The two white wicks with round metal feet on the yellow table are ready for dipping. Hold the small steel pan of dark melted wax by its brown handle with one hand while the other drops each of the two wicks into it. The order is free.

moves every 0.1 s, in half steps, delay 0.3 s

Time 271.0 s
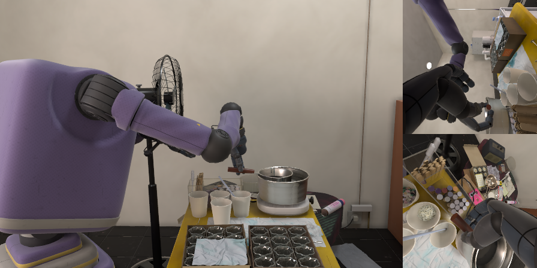C511 R527595559518580443510556582013t516526605i526554607m507554607e502557495 L484580559582558498473542587036t517486606i526434607m507434607e384583619

Rt500496500i500505500m500505500
hold
Ri500503500m500503500
Rt501499500
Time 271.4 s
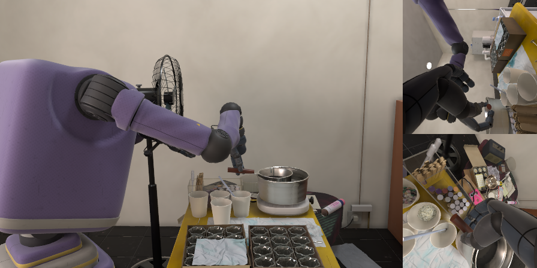C511 R527595559518580443510556582017t516523606i526556607m507556607e502557495 L484580559582557498473542587036t517486606i526434607m507434607e384583619

hold
hold
R498492500i500501500m500501500
R495470507
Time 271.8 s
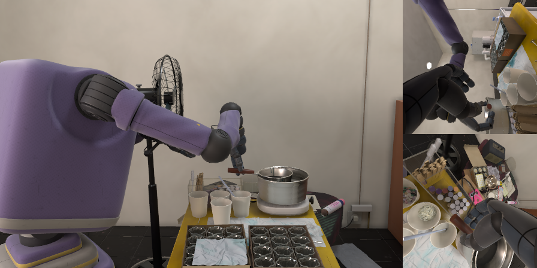C511 R527595559518580443510556582023t516521606i526560607m507560607e502557495 L484580559582558498473542587036t517486606i526434607m507434607e384583619

R489444509
R478430488504500502500
R471434457511500505500
R468458421519500508500
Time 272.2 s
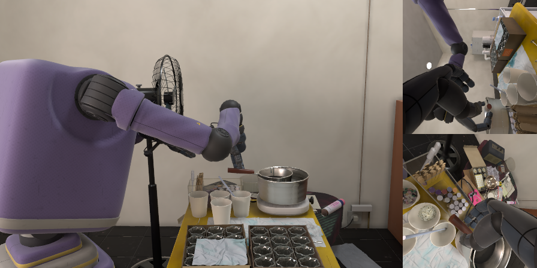C511 R526591560518580443510556582024t517521606i526560607m507560607e503556495 L484580559582558498473542587036t517486606i526434607m507434607e384583619

R468484399525498509500
R465500391527498511500e475518356
R461506396527500511500e460512356 L500498498
R455508413526500511500e454504373 L511502491502506502500
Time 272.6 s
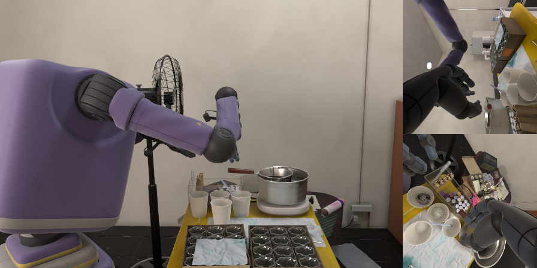C511 R519580546515587454507545589024t517521606i526561607m507561607e504555477 L484580559582557498473542587036t517486606i526434607m507434607e384583619

R453508429521500510500e455492391 L524506483506512503500
R454510439519500508500e454480403 L530506482508514503500
R456508453515500506500e460476420 L526506485510514503500
R459508465513500507500e465478440 L523506487510512503500
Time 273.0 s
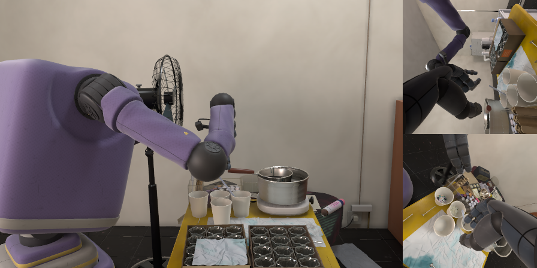C511 R511582529510595470504529595024t517521606i526561607m507561607e497556454 L486580558581558496475540588036t517486606i526434607m507434607e385582619

R462508470513500505500e465476448 L521506489508512501500e538460514
R462508470513500505500e462482450 L521506487508512501500e538460512
R458510471513500507500e449512458 L521506489510512501500e539458507
R454516467513500507500e423554467 L525506491512512501500
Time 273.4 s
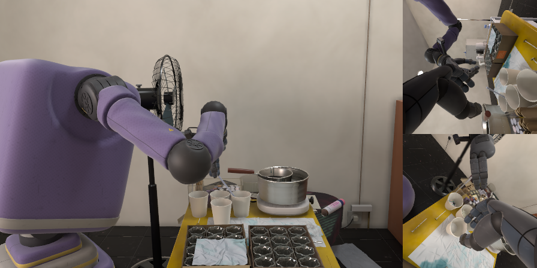C511 R502585520506598483503517598024t517521606i526561607m507561607e485549433 L492583554579561493484532593036t517486606i526434607m507434607e397572622

R449520464515500506500e398578472 L527506493514514500500
R449524462517500506500e388568475 L530508494516514500500
R454546467512500503500 L536508500522516497500
R459572477506500501500 L541508507526516497500e546446480
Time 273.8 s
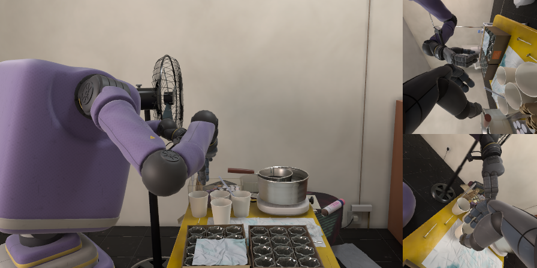C511 R494588514503600492502508600024t517521606i526561607m507561607e475554427 L498585553578562491491525596036t517486606i526434607m507434607e403566623

R473576489 L538502512524514495500e540448481
R488564499 L530498515520510496500e528466483
R497550504 L526498515518508496500e520484481
R499538506 L524496517515506494500e516488482
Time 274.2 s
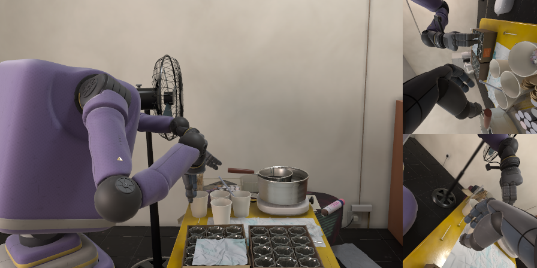C511 R484600509500600500502500600024t517521606i526561607m507561607e452565422 L506587554578562493502508600036t517486606i526434607m507434607e412555620

R498532504 L514494512510504497500e509494489
R497530504
R498520502
hold
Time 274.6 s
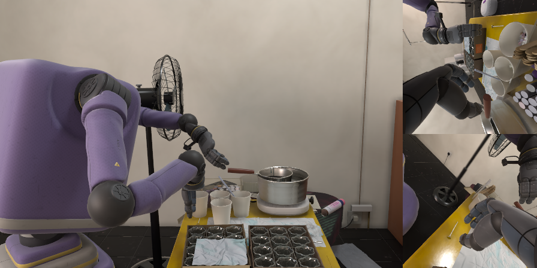C511 R484611510500600500501500600024t517521606i526561607m507561607e448568424 L513587558580559497507496600036t517486606i526434607m507434607e417550617

hold
hold
hold
hold
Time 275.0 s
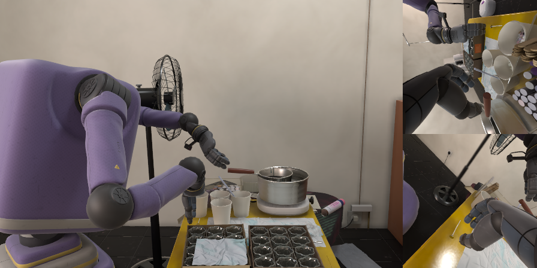C511 R484615510500600500501500600024t517521606i526561607m507561607e447569425 L513587558580560497508495600036t517486606i526434607m507434607e417550616

L496496500
L494494501
hold
hold
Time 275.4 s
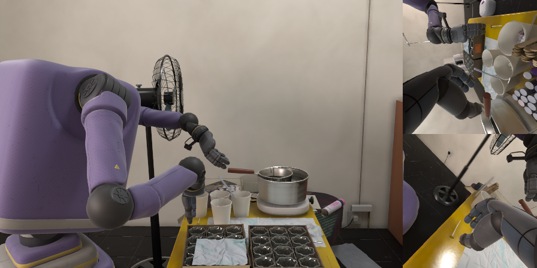C511 R484615510500600500502500600024t517521606i526561607m507561607e447569425 L513587558580560497508495600036t517486606i526434607m507434607e417550616

hold
R496506497 L508510501500500498500
R493514495 L518524502
R493518493502498500500 L518524502
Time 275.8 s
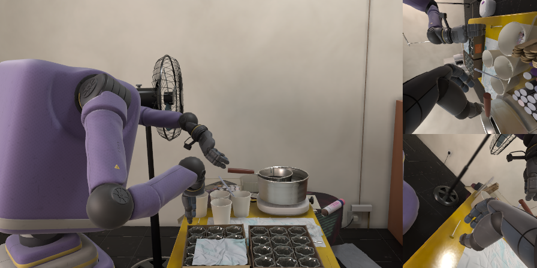C511 R484615510500600500502500600024t517521606i526561607m507561607e447569425 L512587558580560497508495600036t517486606i526434607m507434607e417549617

R493518495 L516516502i500501500
R495516495 L514514502t500495499i500504499m500502499
R496514497 L514514500t500496500i500503500m500503500e511500473
R496512497 L516512500t500496500i500503500m500502500e513494470
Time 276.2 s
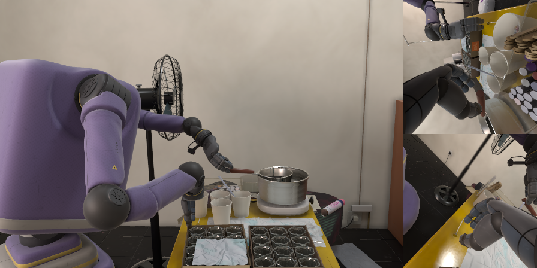C511 R483618509500600501501499600024t517521606i526561607m507561607e445570424 L516591559580559497508495600036t517486606i526434607m507434607e418552612

R498508498 L516510500t500497500i500504500m500504500e512496468
R498506498 Lt500497500m500501500e507500477
R498506500 Lt500497500i500504500m500504500
R498504500 Lt500499500i500501500m500501500
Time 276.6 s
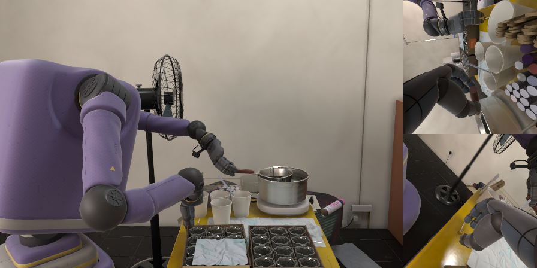C511 R482622508500600501501499600024t517521606i526561607m507561607e443570424 L520595559580559497508495600029t517482606i526437606m507437606e420552607

R498504500 Lt500495499i500504499m500502500
R498504500 Lt499496500i500504500m500504500
R498504500 Li500504500m500504500
Lt500498500i500502500m500501500
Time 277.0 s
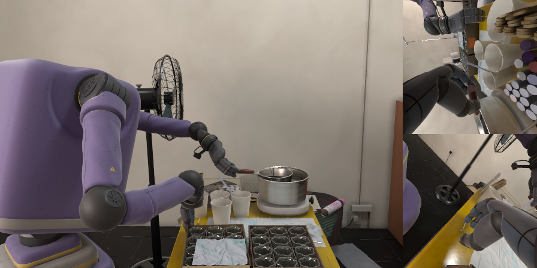C511 R482624508500600501501499600024t517521606i526561607m507561607e443571425 L521596559580559497508495600022t517479605i526441606m507441606e421552604

Lt501492498i500505498m500502499
R498498500 Lt501491498i500506498m500503499
Lt500501500i500500501m500499500
L498496498t500497499i500503499m500501500
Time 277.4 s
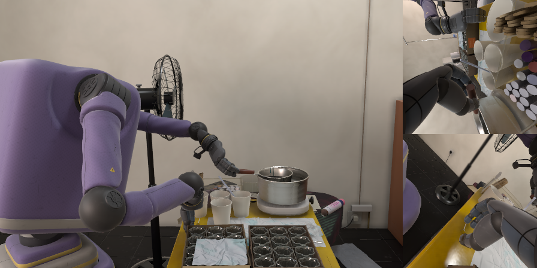C511 R482625508500600501501499600024t517521606i526561607m507561607e443571425 L521596559580559497508495600015t517475605i526444606m507444606e421552604

Lt501492498i500507498m500503500
Lt501489497i500508497m500504499
Lt501489497i500509497m500504499
Lt501489497m500504499
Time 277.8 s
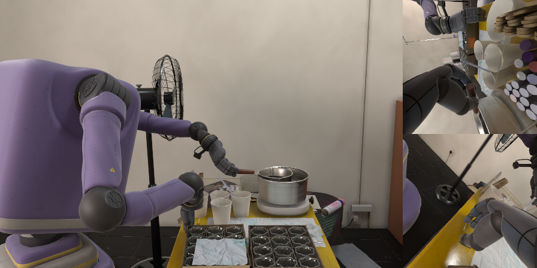C511 R482625508500600501501499600024t517521606i526561607m507561607e443571425 L521596559580559497508495600011t517472605i526446606m507446606e421552604

hold
Lt501488497i500509497m500504499
Lt501488496
hold
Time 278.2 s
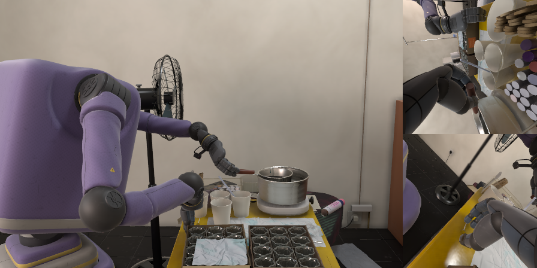C511 R482625508500600501501499600024t517521606i526561607m507561607e443571425 L521596559580559497507495600008t517471605i526447606m507447606e421552604

hold
R498498500 L496496500
R498502500
R498506500
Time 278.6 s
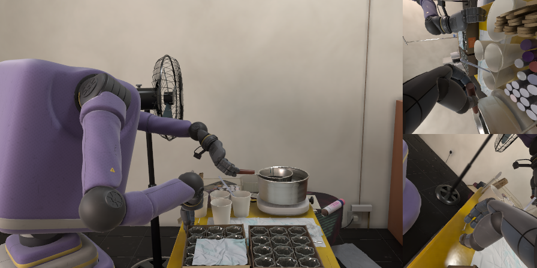C511 R482625508500600501501499600024t517521606i526561607m507561607e443571425 L521596559580559497507495600008t517471605i526447606m507447606e421552604

R498508500
R498506500
R498506498
R498506498
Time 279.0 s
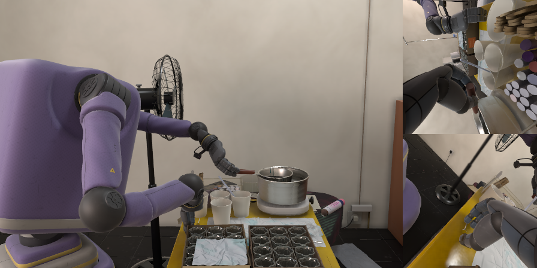C511 R482626508500600501501499600024t517521606i526561607m507561607e443571425 L521596559580559497507495600008t517471605i526447606m507447606e421552604

R498506500
R498498500
hold
hold
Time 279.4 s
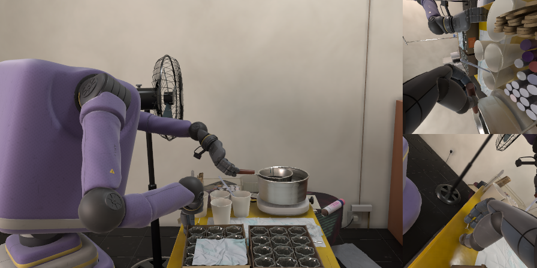C511 R482628508500600501501499600025t517520606i526561607m507561607e442572426 L521596559580559497507494600008t517471605i526447606m507447606e421552604

hold
hold
hold
R500496500
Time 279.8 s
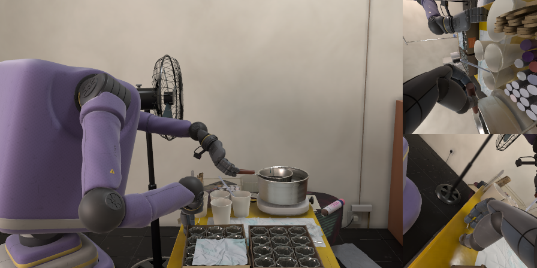C511 R482628508500600500501500600025t517520606i526561607m507561607e442572426 L521596559580559497507495600008t517471605i526447606m507447606e421552604

Rt500506500i500494500m500494500
hold
Ri500494500m500494500
Rt500505500i500494500m500494500
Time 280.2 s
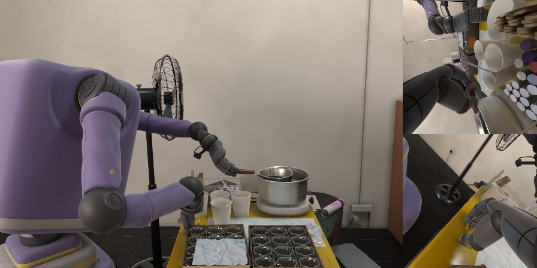C511 R482628508500600500501500600024t517520606i526560607m507560607e442572426 L521596559580559497507495600008t517471605i526447606m507447606e421552604

Rt500505500i500494500m500494500
Rt500505500i500494500m500494500
Rt500505500i500494500m500494500
Rt500505500i500495500m500495500
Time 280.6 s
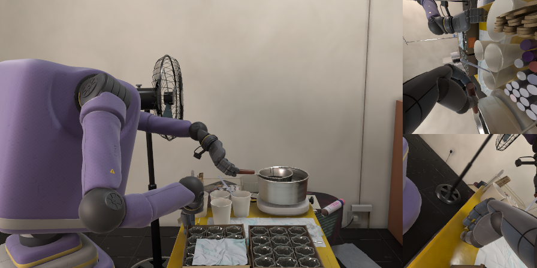C511 R483628508500600500501500600009t517527606i526552607m507552607e442572426 L521596559580559497507495600008t517471605i526447606m507447606e421552604

Rt500505500
Rt500504499i500497499m500498499
Rt500504498i500497498
Rt500505498i500495498m500497499
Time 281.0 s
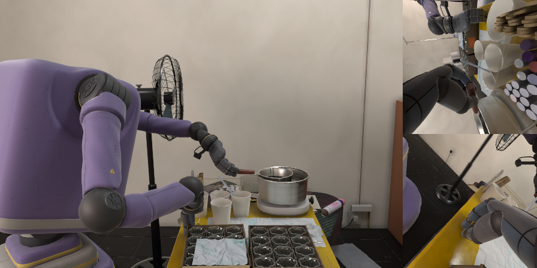C511 R483627508500600501501499600000t517532606i526546607m507546607e442572426 L521596559580559497507495600008t517471605i526447606m507447606e421552604

hold
Ri500496499
hold
hold
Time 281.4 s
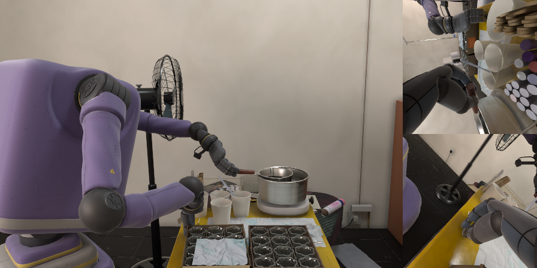C511 R483627508500600501501499600000t517533606i526544607m507544607e442572426 L521596559580559497507495600008t517471605i526447606m507447606e421552604

R498494500
R498492500
R498488500
R498484500 Lt501489497i500510496m500505498
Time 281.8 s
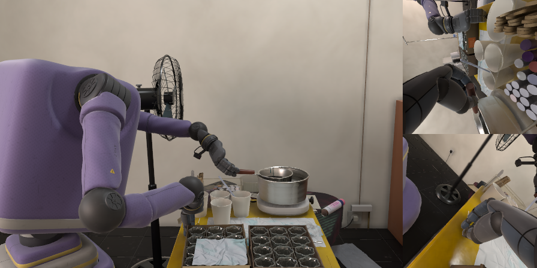C511 R483627508500600501501499600000t517533606i526544607m507544607e442572426 L521596559580559497507495600008t517471605i526447606m507447606e421552604

R498468500
R498448498
R500422496
R499404494
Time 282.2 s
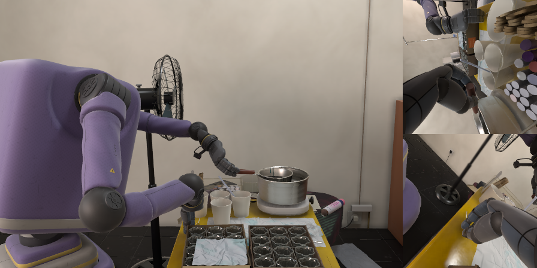C511 R483625508500600500501500600000t517533606i526544607m507544607e442571426 L521596559580559497507495600008t517471605i526447606m507447606e421552604

R499394490e530464482
R503392490
R524400501502502500500
R547414519504506500500
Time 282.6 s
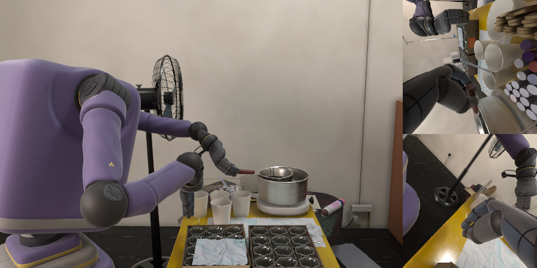C511 R483608507500600501501499600000t517533606i526544607m507544607e445567423 L521596559580559497507495600008t517471605i526447606m507447606e421552604

R569438536510512499500
R582462548514516498500e580490529
R589476556516518496500
R590482558516518496500
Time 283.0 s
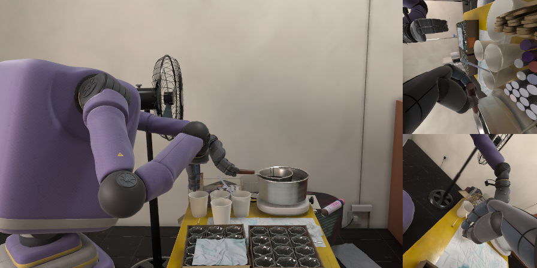C511 R492587510501600504505496600000t517533606i526544607m507544607e458562423 L521596559580559497507495600008t517471605i526447606m507447606e421552604

R590484558516518496500
R590486558516518496500
R590488558515518494500
R588490558516518496500
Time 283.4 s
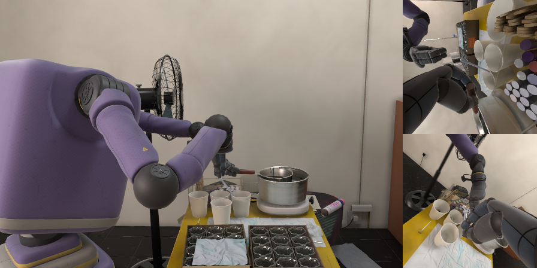C511 R510583521504599514517486598000t517533606i526544607m507544607e470561428 L521596559580559497507495600008t517471605i526447606m507447606e421552604

R588492558516518496500t502505498
R590494560515520494500 Lt501491497i500508497m500504499
R588498560515520494500 Lt501493498i500506498m500503499
R584504558516518496500
